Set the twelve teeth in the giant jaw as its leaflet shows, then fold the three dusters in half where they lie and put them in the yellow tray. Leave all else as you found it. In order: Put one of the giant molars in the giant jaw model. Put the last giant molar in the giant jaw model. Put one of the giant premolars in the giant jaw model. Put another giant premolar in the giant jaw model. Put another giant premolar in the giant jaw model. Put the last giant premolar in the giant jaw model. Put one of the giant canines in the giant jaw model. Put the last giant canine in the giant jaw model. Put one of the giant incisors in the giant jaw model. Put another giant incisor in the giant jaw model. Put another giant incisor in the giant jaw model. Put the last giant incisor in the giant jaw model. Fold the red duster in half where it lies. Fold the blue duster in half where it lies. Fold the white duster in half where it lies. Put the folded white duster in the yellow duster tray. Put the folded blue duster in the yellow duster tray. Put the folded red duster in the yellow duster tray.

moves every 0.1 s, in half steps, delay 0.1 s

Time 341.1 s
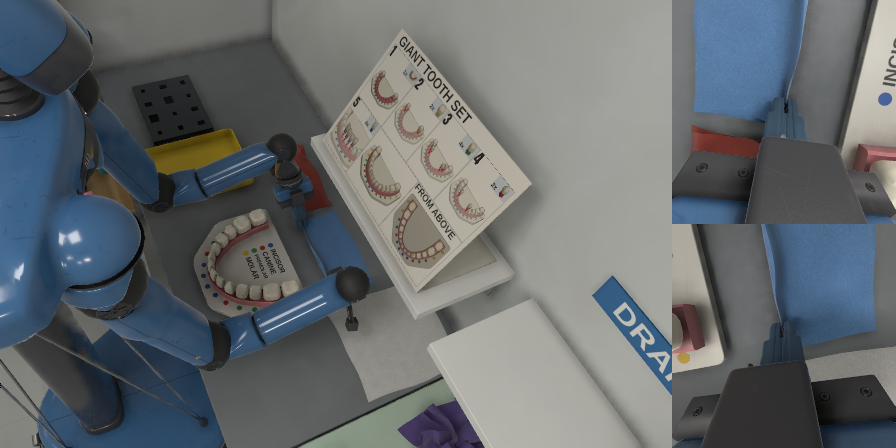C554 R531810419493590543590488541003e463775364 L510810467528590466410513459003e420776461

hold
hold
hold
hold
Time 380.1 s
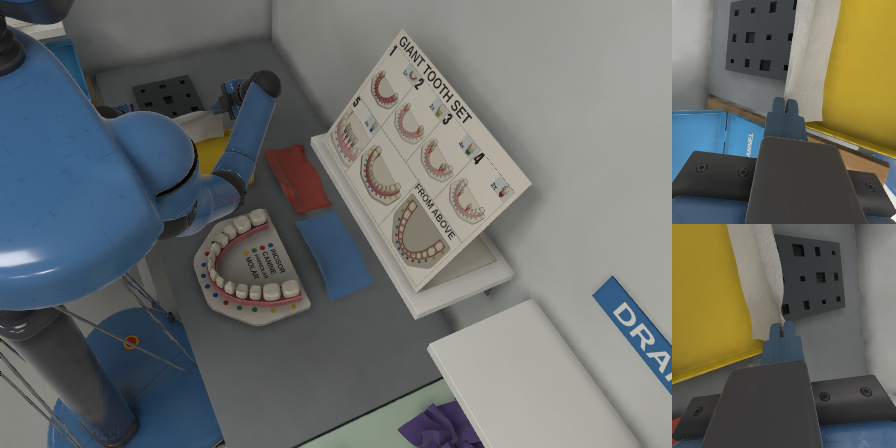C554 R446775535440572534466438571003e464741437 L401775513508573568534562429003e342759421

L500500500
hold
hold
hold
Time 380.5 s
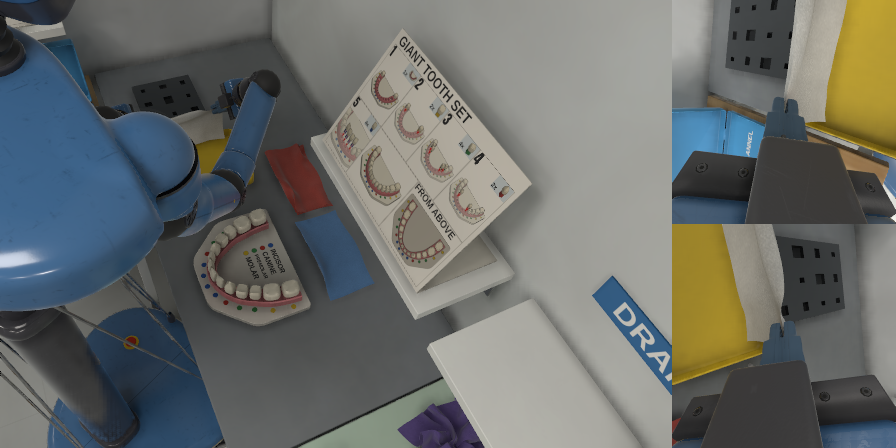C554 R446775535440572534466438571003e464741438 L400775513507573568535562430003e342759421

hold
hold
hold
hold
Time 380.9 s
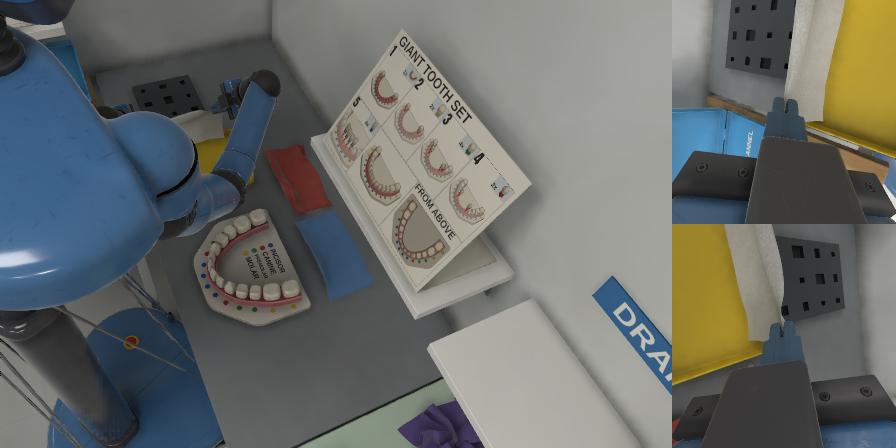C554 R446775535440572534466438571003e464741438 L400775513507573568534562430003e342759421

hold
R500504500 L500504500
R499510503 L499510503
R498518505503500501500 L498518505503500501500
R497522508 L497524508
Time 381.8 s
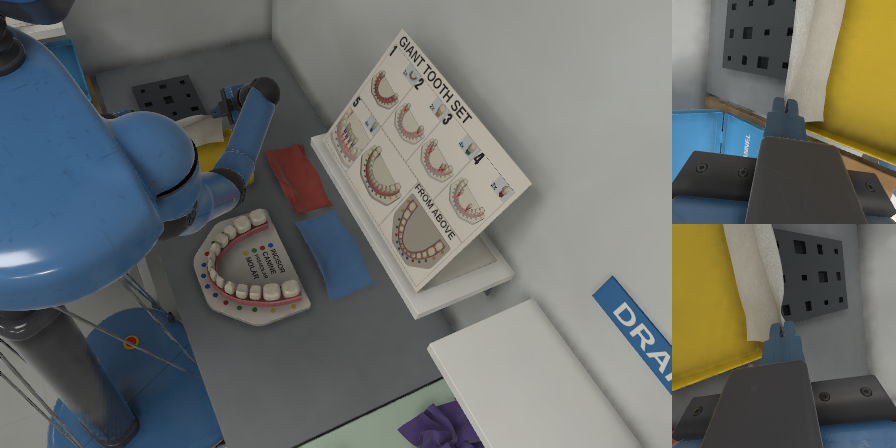C554 R445782538439571536467436569003e464740438 L400782515506572569534564431003e342759419

R513512473 L511512472
R514510469 L514510469497500499500
R516510468497500499500 L516510468495500498500
R516510468493500498500 L514510471495500498500
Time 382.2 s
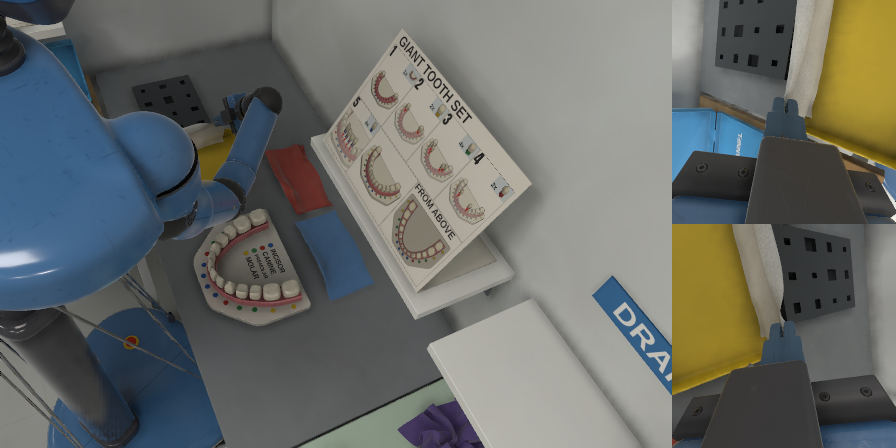C554 R448785532440571536467436569003e464745433 L402785510506572569534564431003e337758421

R514512471492500497500 L514512471492500497500
R513516472492500495500 L514514471492500495500
R513518472490500495500 L513518472490500495500
R511518474490500495500 L511518474490500495500
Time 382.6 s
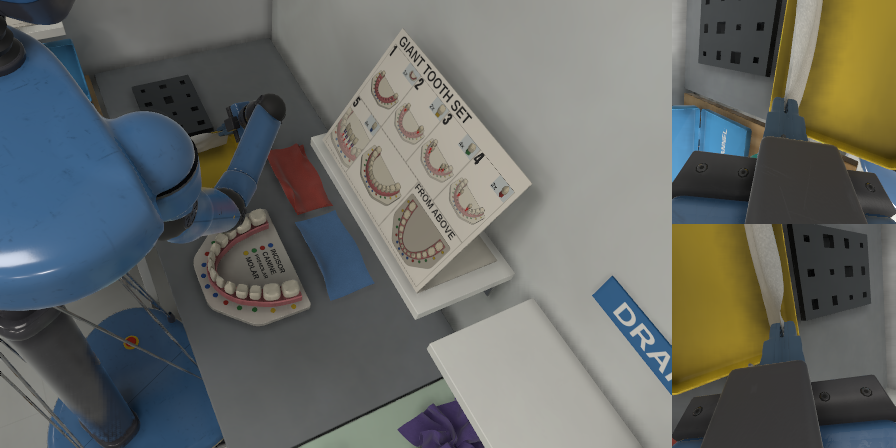C554 R451788526441574533465441573003e465748429 L405787504508575566536559428003e333757424

R510512481492500497500 L510514481492500495500
R506508487495498498500 L506510487
R502506495 L502504495496500500500
R500502500497500499500
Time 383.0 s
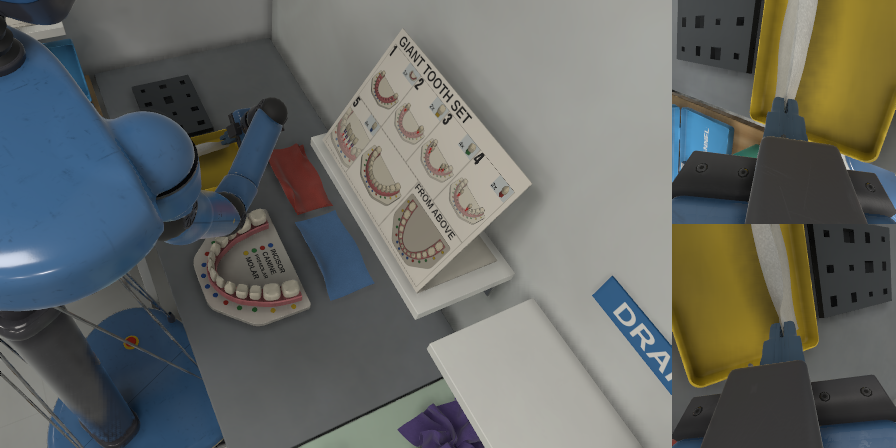C554 R453791521443578528464446576003e465748428 L408791499511578561537554425002e332757425

hold
hold
hold
R502502495 L502504495499500498500
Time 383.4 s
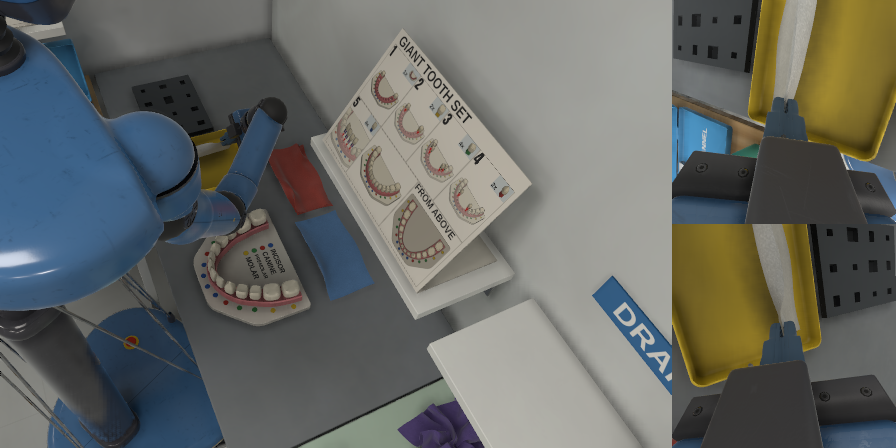C554 R453791521444578527463447577003e465748428 L408791499510579560537553424002e333757425

R503508492497500499500 L505510492497500497500
R506518487492500497500 L506518487495500498500
R508524482490500495500 L508524482492500497500
R509528479490500495500 L509528479490500495500
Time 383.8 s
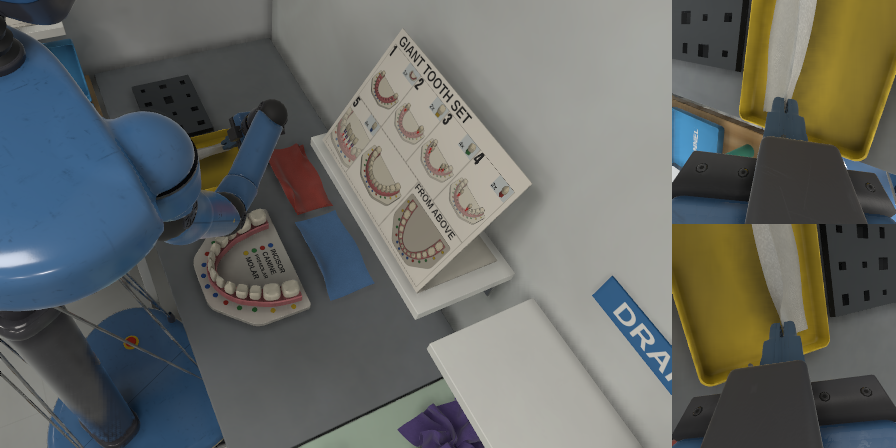C554 R454794519445580524462451578003e465748428 L409794497512581558538550422002e332757425

R509530479490500495500 L509530479487502494500
R510530481489500494500 L508530482489502494500
R509528484489500494500 L506528483490500495500
R507528484490500495500 L507528484490500495500
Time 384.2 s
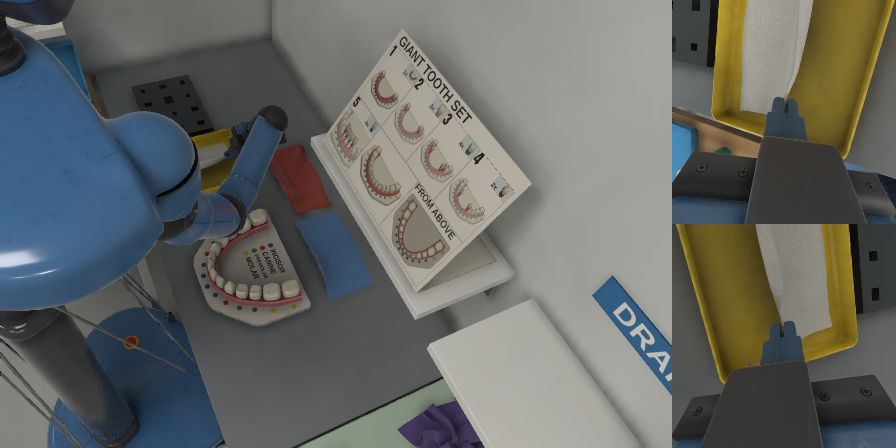C554 R456801515448584517461459582003e465749428 L411801493516585551540542418002e331757425

R505528485490500495500 L508528486490500495500
R506524487492500495500 L506524487490500495500
R505520492492500495500 L505520490492500495500
R504514494 L502516493494500496500
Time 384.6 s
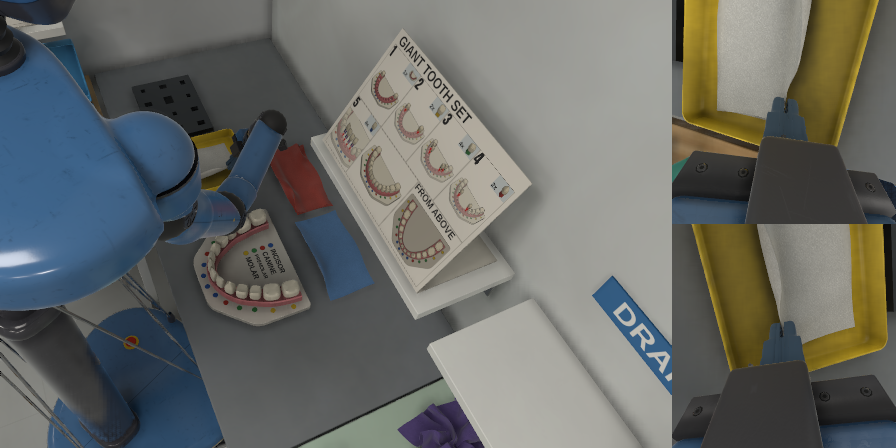C554 R458807512451587511459466585003e465748428 L412806490519588544541534415002e332757425

R501508497497500499500 L502508495495500498500
R501504497497500499500 L502502499
hold
R499500498 L500500500
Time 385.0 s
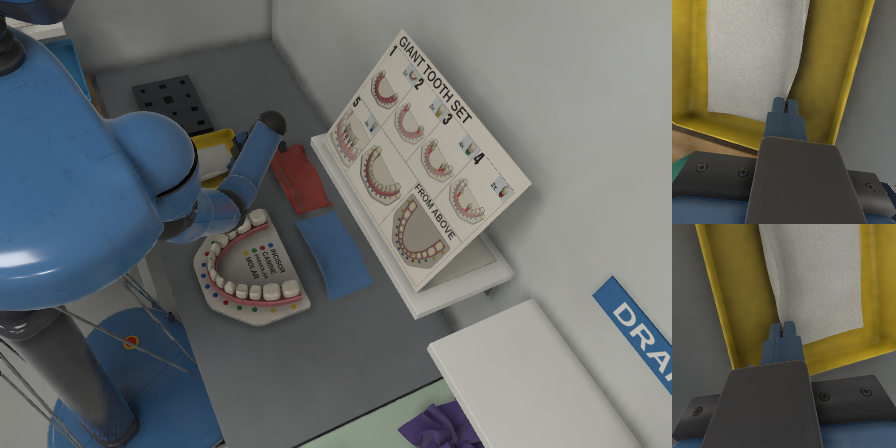C554 R458808511452587509459469586003e465747429 L413808489520589542542531414002e332757424

hold
hold
R500500500500500500521 L499500498500500500521
hold
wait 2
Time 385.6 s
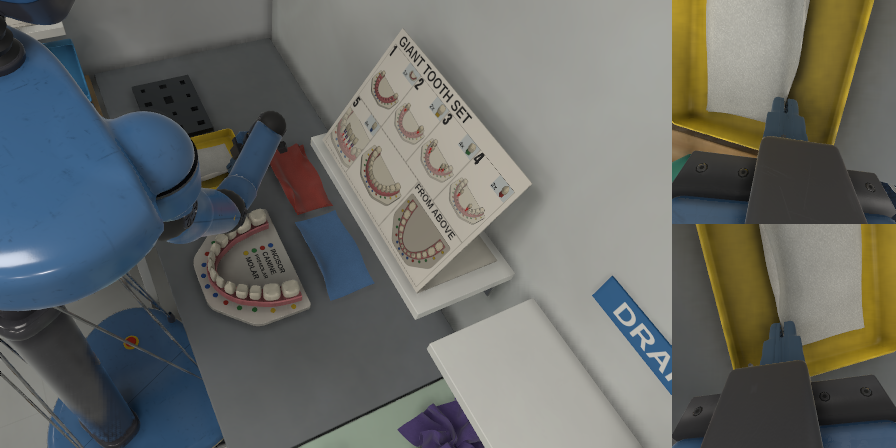C554 R458809511452588509459469586003e465748429 L412808489520589542542531414002e332757424

hold
hold
hold
hold
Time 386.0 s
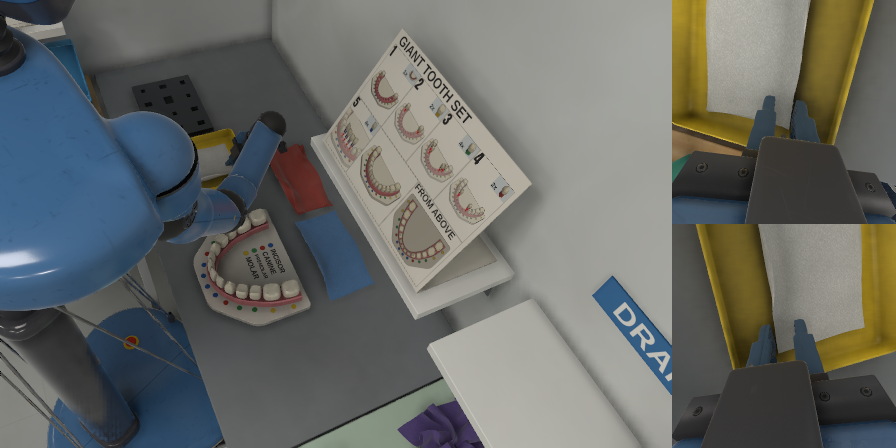C554 R458809511452588509459469586024e465748429 L412808489520589542542531414024e332757424

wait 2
R500496500 L501496502
R499492503 L499492503
R499486503502500499500 L499486503503500501500
R499480503504500499500 L498482501
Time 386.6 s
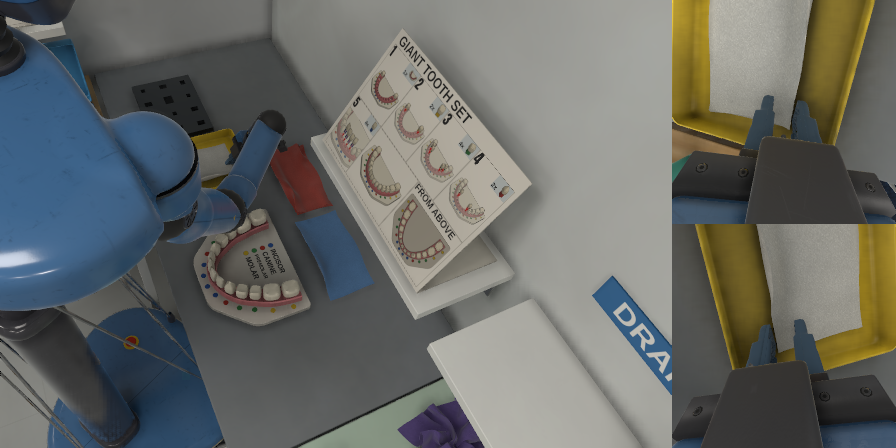C554 R458807511452588509459469586024e465747429 L412807489520589542541531415023e332757424

R498476501504502499500 L498476501503500501500
R498472501504502499500 L498470501
R500468500506504498500 L500466500503502501500
R501468497506504500500 L500468500503504501500
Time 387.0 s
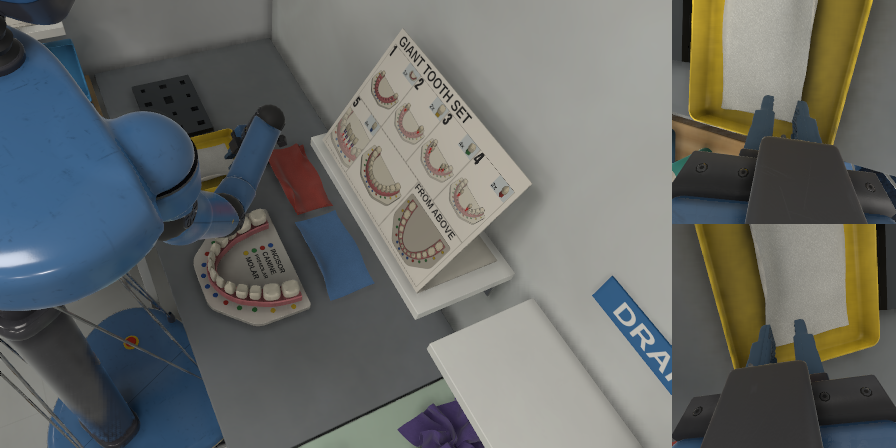C554 R458802512454588512460467585024e464749428 L412801490519588543541533415023e332757424

R501474497504504500500 L500474500
R499482498504504499500 L500482500501502502500
L500492500
R500498500
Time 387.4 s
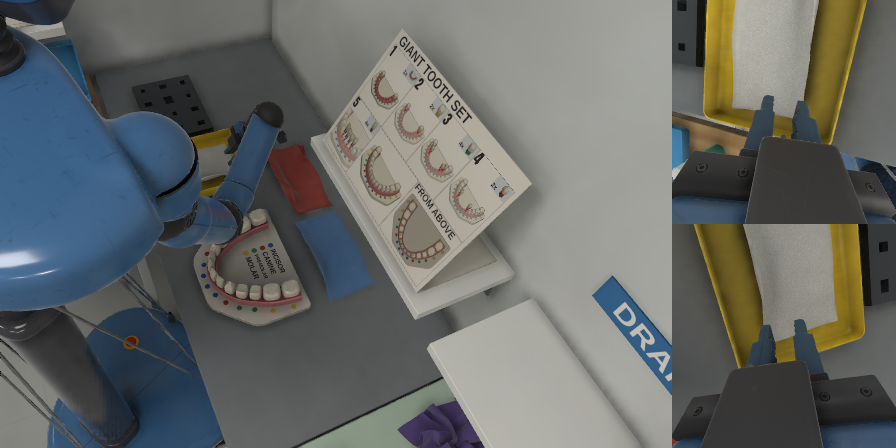C554 R458797511455588517462464585024e463751424 L412796490519588544539534414023e332757424

hold
hold
R499494492502504499500 L508494499500504500500
R499486481503510497500 L519486495502508499500
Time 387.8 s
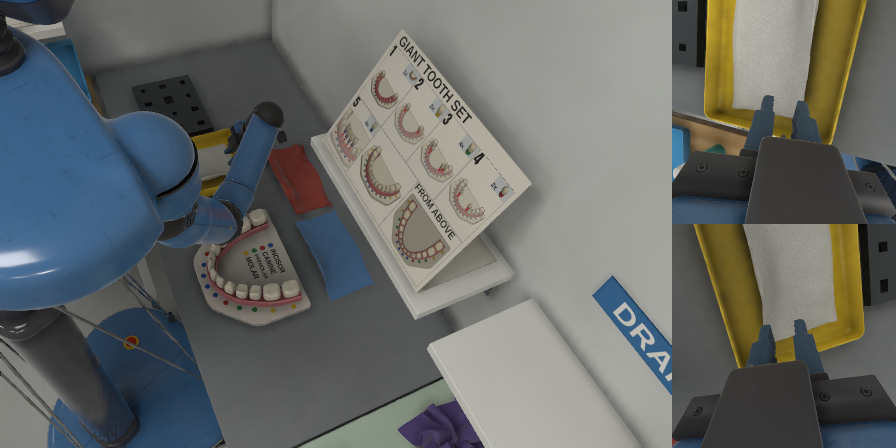C554 R458797511455588517462464585024e463751424 L412796490519588544538534414023e332757425

R500478468507518495500 L535476491503514501500
R500470455508524493500 L548468490503520503500
R506470444508528493500 L555468487503524503500
R512472442507530495500 L558470484503526503500
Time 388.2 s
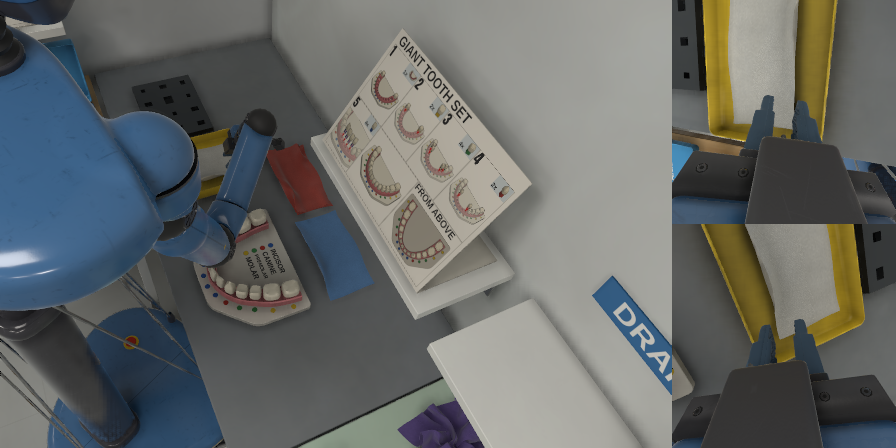C554 R458791503463588528474461588024e460757413 L421791488524587543527537411023e336759429

R520478441504530499500 L560476483503528503500
R525482439503528501500 L561480481503528501500
R529484437503528501500 L560482479503530501500
R531486436503530501500 L560484477503530501500
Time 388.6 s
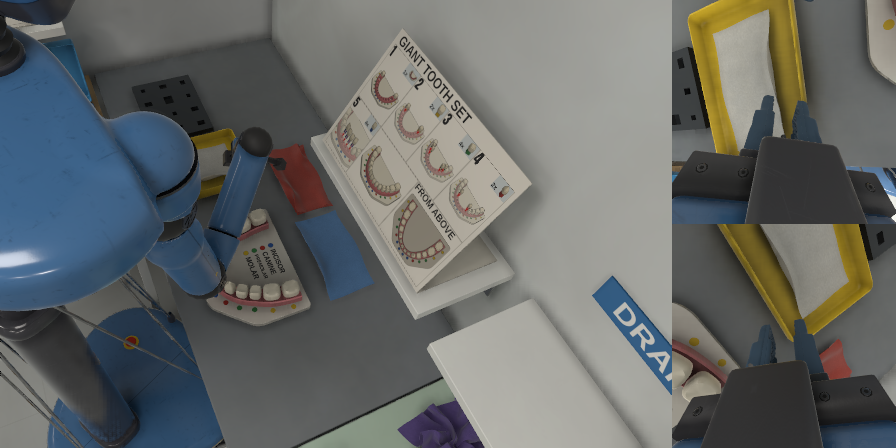C554 R463786489472588539494458590024e457763397 L434785484531586539506539408023e344762436

R532488434502530499500 L560488477503530501500
R535490431502530499500 L562488476503530501500
R538492432500530500500 L562492476500530500500
R539496434500530500500 L560494479500530500500
